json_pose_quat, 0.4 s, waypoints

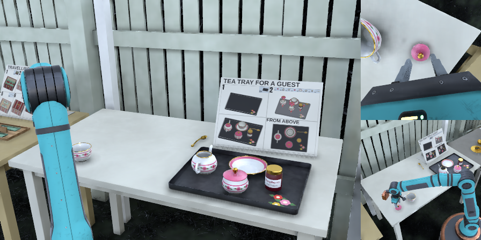R 265 674 65, 0 0 -100, -86 50 0, 49. Camera -222 -854 720, 57 74 -36, 78 -62 -4
{"arm": {"position": [0.265, 0.674, 0.065], "rotation": [0.002, 0.499, -0.867, -0.001], "gripper": 0.049}}

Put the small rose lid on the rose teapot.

{"arm": {"position": [0.266, 0.674, 0.034]}}
